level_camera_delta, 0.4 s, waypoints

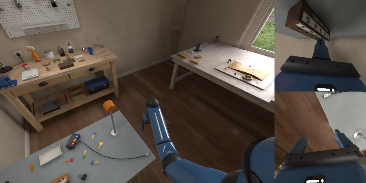R 87 748 496, 0 100 0, -96 0 -28, 94. L -815 843 -38, -78 62 6, -8 0 -100, 3. Base. Camera 900, 0 65 76, 100 0 0

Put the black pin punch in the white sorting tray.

R500500500 L500446500500500500497 B500500500
